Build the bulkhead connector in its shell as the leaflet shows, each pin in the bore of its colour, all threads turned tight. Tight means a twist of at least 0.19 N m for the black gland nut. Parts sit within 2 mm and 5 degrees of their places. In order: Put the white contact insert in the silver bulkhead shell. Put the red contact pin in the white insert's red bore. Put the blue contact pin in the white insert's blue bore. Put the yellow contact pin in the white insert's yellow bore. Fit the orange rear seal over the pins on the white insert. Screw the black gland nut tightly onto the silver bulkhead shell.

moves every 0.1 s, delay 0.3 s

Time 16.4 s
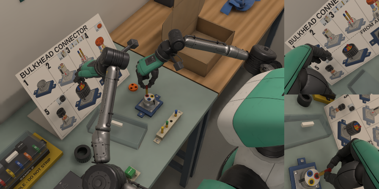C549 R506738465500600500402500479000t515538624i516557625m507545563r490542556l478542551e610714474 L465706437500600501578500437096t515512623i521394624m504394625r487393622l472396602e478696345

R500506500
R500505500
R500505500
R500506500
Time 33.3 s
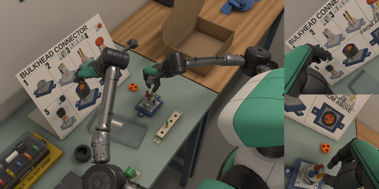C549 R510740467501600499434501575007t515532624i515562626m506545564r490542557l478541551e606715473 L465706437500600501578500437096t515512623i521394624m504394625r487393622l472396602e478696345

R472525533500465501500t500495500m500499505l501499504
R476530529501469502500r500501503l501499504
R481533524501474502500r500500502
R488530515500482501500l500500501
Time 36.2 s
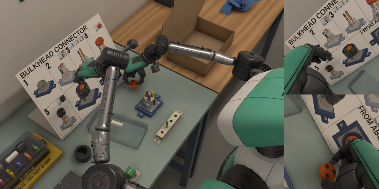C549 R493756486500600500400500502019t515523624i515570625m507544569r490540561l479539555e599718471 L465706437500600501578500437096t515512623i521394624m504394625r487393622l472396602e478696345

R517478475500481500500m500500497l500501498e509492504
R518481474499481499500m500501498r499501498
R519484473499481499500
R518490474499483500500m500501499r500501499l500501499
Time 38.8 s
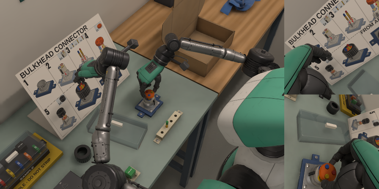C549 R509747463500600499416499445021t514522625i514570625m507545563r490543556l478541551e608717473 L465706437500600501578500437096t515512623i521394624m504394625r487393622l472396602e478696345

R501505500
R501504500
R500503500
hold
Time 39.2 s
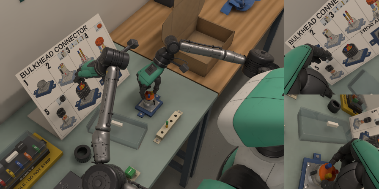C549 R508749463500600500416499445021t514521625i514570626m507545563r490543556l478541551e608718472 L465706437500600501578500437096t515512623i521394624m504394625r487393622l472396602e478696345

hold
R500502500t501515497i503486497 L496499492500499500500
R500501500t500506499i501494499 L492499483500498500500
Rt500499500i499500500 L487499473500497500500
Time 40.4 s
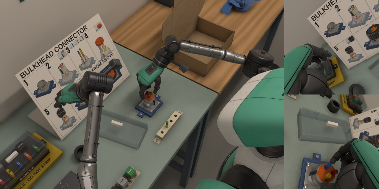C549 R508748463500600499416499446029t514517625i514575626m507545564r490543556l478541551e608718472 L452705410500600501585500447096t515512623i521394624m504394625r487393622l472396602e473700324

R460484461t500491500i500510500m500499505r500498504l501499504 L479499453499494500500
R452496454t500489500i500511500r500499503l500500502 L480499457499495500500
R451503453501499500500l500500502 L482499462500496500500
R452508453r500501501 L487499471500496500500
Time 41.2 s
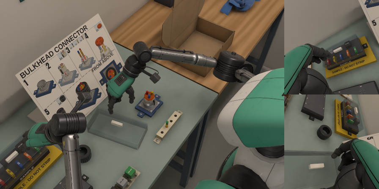C549 R480737436502600500417501444048t515504625i515590626m507543574r490540565l478539560e579713465 L437705376500600500592500460096t515512623i521394624m504394625r487393622l472396602e476700295

R454517456
R460520461e467492457
R468523468500499501500e475489462
R480522482e485492476
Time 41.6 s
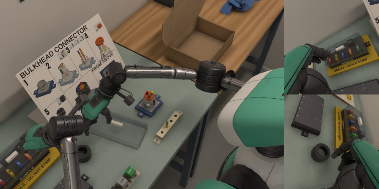C549 R460742417502600499418501443048t515503625i515590626m507543574r490540566l478539560e560710450 L436704374500600500592500461096t515512623i521394624m504394625r487393622l472396602e476700293

R490519493e494497488
R496512499e499499496
R499504500500501501500
hold
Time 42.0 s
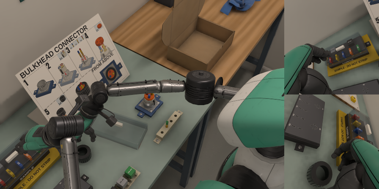C549 R449751406502600500419501442048t515503625i515590626m507543574r490540566l478539560e549706434 L436705374500600500592500461096t515512623i521394624m504394625r487393622l472396602e476700293

hold
R500507500 L500500500
R501513500t500501500i500499500e503502502
R502516500500500501500t500503500i500497500e502501504
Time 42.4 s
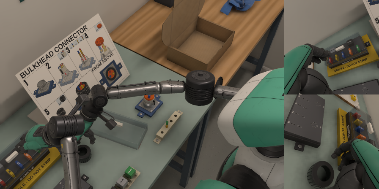C549 R448753405501600500418501442048t515503625i515590626m507543574r490540566l478539560e549706433 L436704374500600500592500461096t515512623i521394624m504394625r487393622l472396602e476700293

R501514501e502500504
R501509500t500503500i500497500e501500502
Rt500503500i500497500
hold
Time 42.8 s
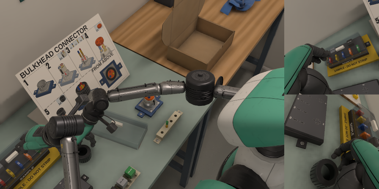C549 R448758405500600500418500442046t515505625i515588626m507543574r490540566l478539560e549706434 L436704374500600500592500461096t515512623i521394624m504394625r487393622l472396602e476700293

Rt500503500i500497500
Ri500497500
Rt500503500i500497500
Ri500497500
Rt500498500i500501500
Rt500504499i500495499m500500499r500500499l501500499
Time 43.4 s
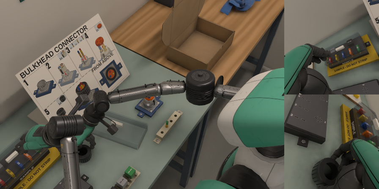C549 R448760405500600500418500443039t515509625i515583626m507543574r490540566l478539560e549706434 L436704374500600500592500461096t515512623i521394624m504394625r487393622l472396602e476700293

Rt501512499i501488499m500500497r500500497l501500497
Rt501517498i501483498
Rm500500497r500500497l501500497
Rt501519498i502482497m500500497r500500497l501500497
Rm500500497r500500497
Rm500500497r500500497l500500498
R500498500m500500497r500501497l500500498
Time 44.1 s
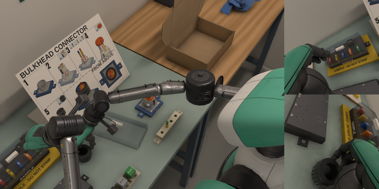C549 R448760405500600500418500442036t515511624i515580625m507543571r490540563l479539557e549706434 L436704374500600500592500461096t515512623i521394624m504394625r487393622l472396602e476700293

R501490500
R503480502m500500497r500501498l500501498
R512470509
R524465517
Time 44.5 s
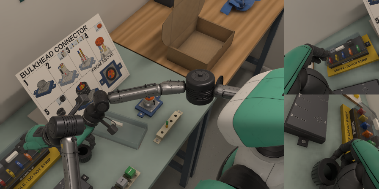C549 R448760405500600500418500442036t515511624i516580625m507544567r490540559l479539554e549706434 L436704374500600500592500461096t515512623i521394624m504394625r487393622l472396602e476700293

R537462525m500501498r499501499l500501499
R546464531e538485549
R549469538499498499500e543489545
R550476542499497499500r500502499l500501499e545493539
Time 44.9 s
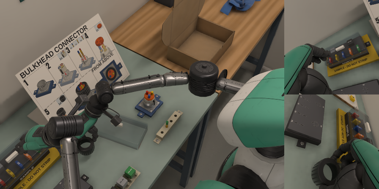C549 R453749409499600500418500443036t515511624i516580625m507544564r490541557l479540552e554702443 L436705374500600500592500461096t515512623i521394624m504394625r487393622l472396602e476700293

R549484546499495499500e547498534
R548489549499494499500e546501528
R548494551500493499500e545504523
R546496552500492499500e544503518
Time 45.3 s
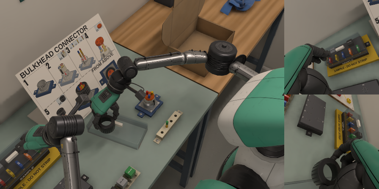C549 R472736424499600500419499441036t515511624i516580625m507545562r490542556l478541551e571697462 L436704374500600500592500461096t515512623i521394624m504394625r487393622l472396602e476700293

R545501552500491499500e539505513
R543504550499492499500e537504510
R537512542500493499500
R528519532500495499500
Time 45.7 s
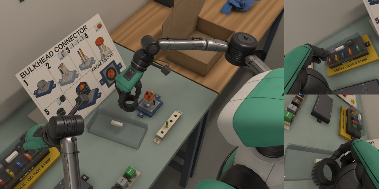C549 R492733444499600500425499434036t515511624i516580625m507545562r490543556l478542550e591698472 L436705374500600500592500461096t515512623i521394624m504394625r487393622l472396602e476700293

R515521518500497499500
R505520507
R500513500
hold
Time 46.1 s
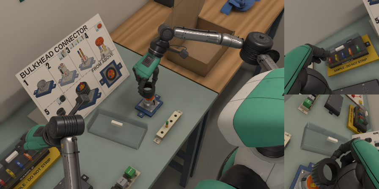C549 R507737462499600500432499427036t515511624i516580625m507545562r490543556l478542550e604701475 L436704374500600500592500461096t515512623i521394624m504394625r487393622l472396602e476700293

hold
Rt503519498
hold
R500502500
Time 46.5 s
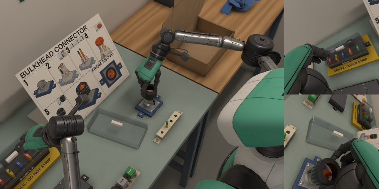C549 R509743464500600499433499426036t515511624i516580625m507545562r490543556l478542550e605703475 L436705374500600500592500461096t515512623i521394624m504394625r487393622l472396602e476700293

R500504500
R500505499
R500505499t500519497i501482497
R500506499
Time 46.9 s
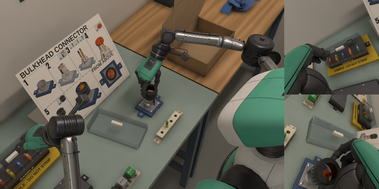C549 R509743464500600500433500426036t517511625i516580625m507545562r490543556l478542550e605703475 L436704374500600500592500461096t515512623i521394624m504394625r487393622l472396602e476700293

R500506500
R500506500
R500505500
R500504500
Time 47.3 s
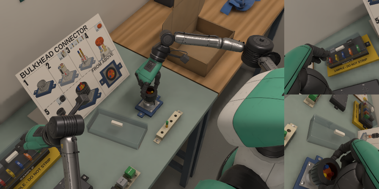C549 R509745463500600500433500426036t516511624i515580625m507545562r490543556l478542550e605704475 L436704374500600500592500461096t515512623i521394624m504394625r487393622l472396602e476700293

R500503500
R500503499
R501503499
hold
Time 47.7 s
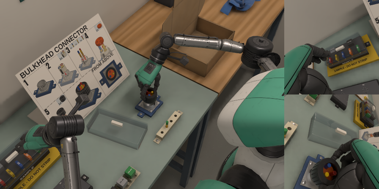C549 R508748464500600500433500426036t516511624i515580625m507545562r490543556l478542550e605705475 L436704374500600500592500461096t515512623i521394624m504394625r487393622l472396602e476700293

hold
R500501500500503500500
R500501500500518500500
R501501501500535500500e526493503
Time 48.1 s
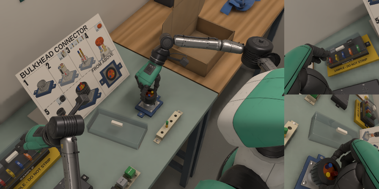C549 R509749463500600500433500426036t516512624i515580625m507545562r490543556l478542550e605705475 L436704374500600500592500461096t515512623i521394624m504394625r487393622l472396602e476700293

R501502500499545500500
R501502500499547500500
R501502500499547500500
R501502500500547500500
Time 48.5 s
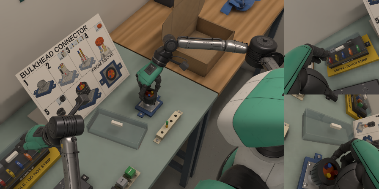C549 R508749463500600500417500445036t515512624i515580625m507545562r490543556l478542550e610704476 L436704374500600500592500461096t515512623i521394624m504394625r487393622l472396602e476700293

R501502500500547500500
R500502500500547500500e485499500
R500502500500547499500
R500501500501544499500
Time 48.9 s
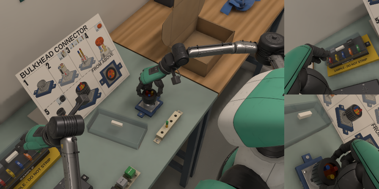C549 R509749463500600499400500509035t514512624i515580625m507545562r490543556l478542550e616702476 L436704374500600500592500461096t515512623i521394624m504394625r487393622l472396602e476700293

R500501500501528500500
R500501500501511500500
hold
hold
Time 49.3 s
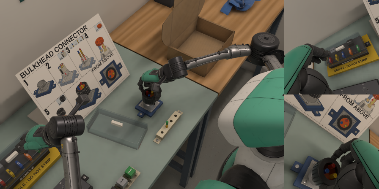C549 R509749463500600499426500568036t515512624i515580625m507545562r490543556l478542550e608702476 L436704374500600500592500461096t515512623i521394624m504394625r487393622l472396602e476700293

R503502497500501499500t501514499i501486498
R508502495t500505500i500495500
R521503499499495499500t500499500i500499500
R534503503499490499500t499496500i500498500
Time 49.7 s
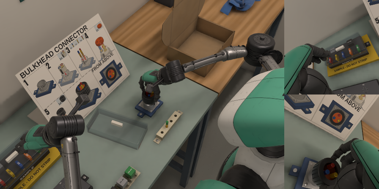C549 R509749463499600500433500574036t515512624i515580625m507545562r490543556l478542550e606702475 L436704374500600500592500461096t515512623i521394624m504394625r487393622l472396602e476700293

R538502495499487499500t499494500i500495500
R532501481499486500500t500495500i501494501e535494499
R516500470499485500500
R499500466499485500500i504494501
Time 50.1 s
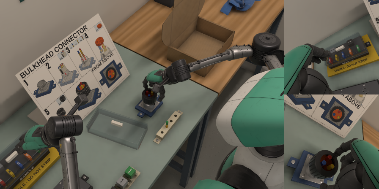C549 R515749464500600500429500570039t515513624i514590625m507545562r490543556l478542550e614702476 L435705374500600500592500461096t515512623i521394624m504394625r487393622l472396602e476700293

R481501473499485500500
R470502487500485499500i503504500
R469503506500485499500i502506500
R473502523499486500500i501507500
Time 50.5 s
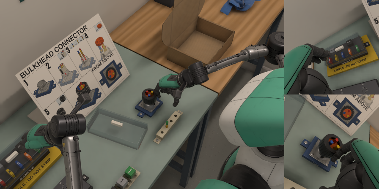C549 R524749455499600500417500556039t515508624i514579625m507545562r490543556l478542550e623701476 L437704374500600500592500461096t515512623i521394624m504394625r487393622l472396602e476700293

R487501535499487500500i499506500
R501500540500487500500i499505500
R518500536500487501500e528494498
R530500526500487501500i498494500e537492497
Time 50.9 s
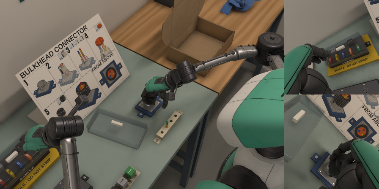C549 R512750455500600499407501537040t514508624i519582626m507545562r490543556l478542550e615702476 L436705374500600500592500461096t515512623i521394624m504394625r487393622l472396602e476700293

R535500508500487501500i498490500
R533500490500486500500i499486500
R521499474500485500500i502486501
R505500465499484500500i503491501
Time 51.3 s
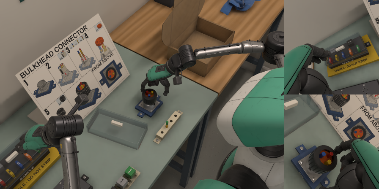C549 R516750469500600499402500519047t515508624i516596624m507545562r490543556l478542550e625700476 L435704374500600500592500461096t515512623i521394624m504394625r487393622l472396602e476700293

R487501469500485499500
R473502481500485499500i502503500
R466503500500486499500i501506500
R467502517500486500500i500509500
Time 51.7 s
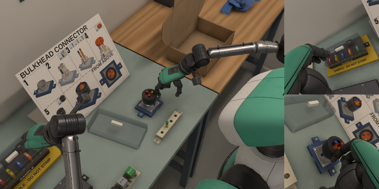C549 R526749462499600500400499500038t515508624i514577625m507545562r490543556l478542550e634699474 L437704374499600500592500461096t515512623i521394624m504394625r487393622l472396602e476700293

R477500532500487500500i498510501
R490501542500487500500i497505500
R508501540500487501500
R522501531500487501500i498493500e512498499
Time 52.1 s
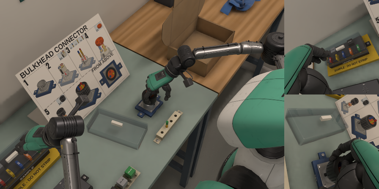C549 R514750458500600499402500478040t515508624i519582625m507545562r490543556l478542550e620702476 L436704373500600500592500461096t515512623i521394624m504394625r487393622l472396602e476700293

R531500514500487500500i499489501
R533499496500486500500i502487501
R525500478500485499500i503490501
R511501468500485499500i503499500m500500501
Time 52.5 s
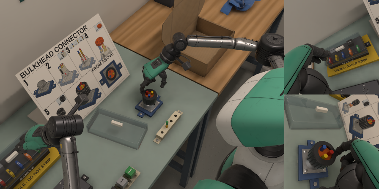C549 R514750474500600499408500461047t515508624i513594624m507545562r490543556l478542550e619703476 L435705374500600500592500461096t515512623i521394624m504394625r487393622l472396602e476700293

R492502469500485499500i502503500
R477502476500485499500i502506500
R465502492500486500500i500509501
R462501505500487500500i498511501
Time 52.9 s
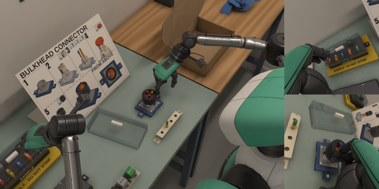C549 R524750469500600499417499444038t515508624i515576625m507545563r490543556l478542550e625702475 L437704374500600500592500461096t515512623i521394624m504394625r487393622l472396602e476700293

R474501510i498507500
R490501506501498500500i498500500
Ri498498500
Ri497497500
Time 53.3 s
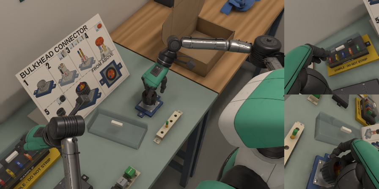C549 R513750463500600499431499428043t514508624i518588626m507545563r490543556l478542550e609705475 L436704373500600500592500461096t515512623i521394624m504394625r487393622l472396602e476700293

Ri498495499
Ri499494499
R499500504i500493500
R496499515i500493500e493496500
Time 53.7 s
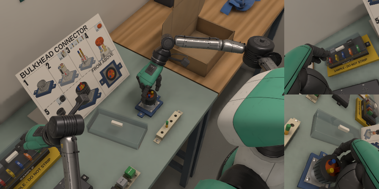C549 R510751465500600500432500427044t515508624i515589625m507545563r490543556l478542550e606705475 L436704374500600500592500461096t515512623i521394624m504394625r487393622l472396602e476700293

R493498527500499501500
R501498533i501490500
R514499530i502488501
R526500520i503488501
